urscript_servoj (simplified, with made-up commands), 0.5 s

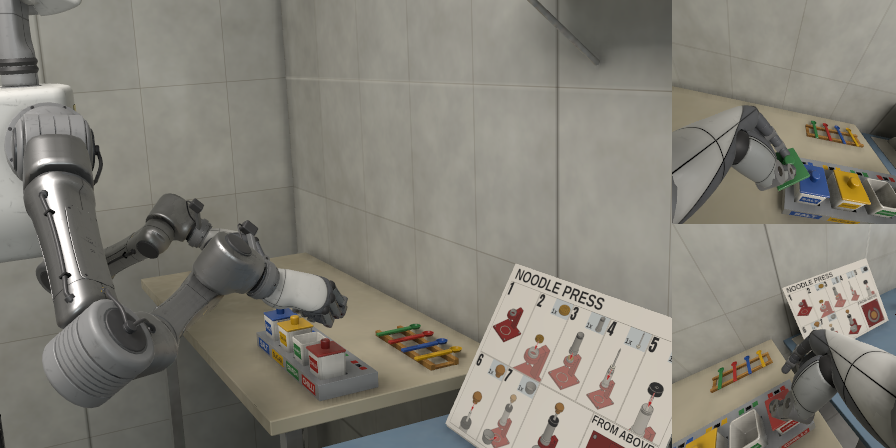R joints -6 58 -37 139 -10 -59 128, 479 -259 156, 45 58 -68, 76 -64 -5, 28, tips 14 20 134, 17 81 135, 7 47 80, -11 43 72. L joints 5 30 -47 135 -8 -69 99, 479 64 142, 24 -67 -70, -93 -35 2, 4, tips 16 -35 134, 17 -63 135, 7 -49 68, -11 -47 60. Torso joints 792. Base. Camera -57 -1558 612, 39 89 -21, 91 -41 -6
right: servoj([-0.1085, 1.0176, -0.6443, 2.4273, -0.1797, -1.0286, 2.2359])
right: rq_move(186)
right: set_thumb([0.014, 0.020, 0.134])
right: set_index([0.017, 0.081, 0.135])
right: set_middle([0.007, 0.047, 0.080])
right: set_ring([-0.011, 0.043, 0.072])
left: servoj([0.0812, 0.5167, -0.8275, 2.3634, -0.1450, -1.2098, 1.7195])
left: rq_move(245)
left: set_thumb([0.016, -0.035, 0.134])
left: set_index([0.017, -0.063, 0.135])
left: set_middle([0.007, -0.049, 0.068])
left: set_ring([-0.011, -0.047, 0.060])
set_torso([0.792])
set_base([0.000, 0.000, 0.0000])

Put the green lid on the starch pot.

right: servoj([-0.1103, 1.0180, -0.6436, 2.4272, -0.1808, -1.0264, 2.2363])
right: rq_move(185)
right: set_thumb([0.013, 0.019, 0.134])
right: set_index([0.016, 0.082, 0.135])
right: set_middle([0.007, 0.047, 0.081])
right: set_ring([-0.011, 0.043, 0.071])
left: servoj([0.2979, 0.3857, -0.9692, 2.2036, -0.0020, -1.1635, 1.6308])
left: rq_move(255)
left: set_thumb([0.017, -0.051, 0.129])
left: set_index([0.019, -0.049, 0.130])
left: set_middle([0.007, -0.048, 0.068])
set_base([0.000, 0.000, 0.0003])
